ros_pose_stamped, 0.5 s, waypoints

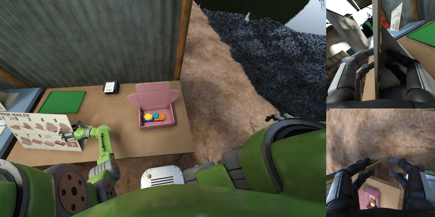R 247 -577 325, 47 -17 -87, -88 0 -47, 43, tips 18 -30 146, 18 30 147, -18 30 147, -18 -29 147. L 439 579 141, 15 99 -4, 86 -15 -49, 24, tips 18 20 147, 18 -19 146, -18 -19 146, -18 18 146. Base. Camera 99 -10 855, 52 -7 -85, -14 -99 0
right_pose: {position: {x: 0.2470, y: -0.5768, z: 0.3251}, orientation: {x: -0.667, y: 0.699, z: -0.232, w: 0.112}}
right_gripper: {position: 0.0434}
right_thumb: {thumb_x: 0.0185, thumb_y: -0.0297, thumb_z: 0.1465}
right_index: {index_x: 0.0184, index_y: 0.0297, index_z: 0.1467}
right_middle: {middle_x: -0.0184, middle_y: 0.0295, middle_z: 0.1465}
right_ring: {ring_x: -0.0184, ring_y: -0.0295, ring_z: 0.1468}
left_pose: {position: {x: 0.4394, y: 0.5788, z: 0.1414}, orientation: {x: -0.650, y: -0.313, z: -0.393, w: 0.570}}
left_gripper: {position: 0.0236}
left_thumb: {thumb_x: 0.0184, thumb_y: 0.0203, thumb_z: 0.1466}
left_index: {index_x: 0.0184, index_y: -0.0193, index_z: 0.1464}
left_middle: {middle_x: -0.0184, middle_y: -0.0188, middle_z: 0.1464}
left_ring: {ring_x: -0.0184, ring_y: 0.0184, ring_z: 0.1461}
base: {forward: 0.0000, left: 0.0000, turn_left: 0.000}

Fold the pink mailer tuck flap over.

right_pose: {position: {x: 0.2982, y: -0.5372, z: 0.3294}, orientation: {x: -0.665, y: 0.703, z: -0.228, w: 0.112}}
right_gripper: {position: 0.0435}
right_thumb: {thumb_x: 0.0189, thumb_y: -0.0299, thumb_z: 0.1467}
right_index: {index_x: 0.0184, index_y: 0.0303, index_z: 0.1462}
right_middle: {middle_x: -0.0184, middle_y: 0.0298, middle_z: 0.1466}
right_ring: {ring_x: -0.0184, ring_y: -0.0303, ring_z: 0.1460}
left_pose: {position: {x: 0.4292, y: 0.5219, z: 0.1457}, orientation: {x: -0.650, y: -0.313, z: -0.393, w: 0.570}}
left_gripper: {position: 0.0435}
left_thumb: {thumb_x: 0.0180, thumb_y: 0.0301, thumb_z: 0.1466}
left_index: {index_x: 0.0184, index_y: -0.0297, index_z: 0.1464}
left_middle: {middle_x: -0.0184, middle_y: -0.0305, middle_z: 0.1465}
left_ring: {ring_x: -0.0184, ring_y: 0.0302, ring_z: 0.1461}
base: {forward: -0.0001, left: -0.0003, turn_left: 0.000}
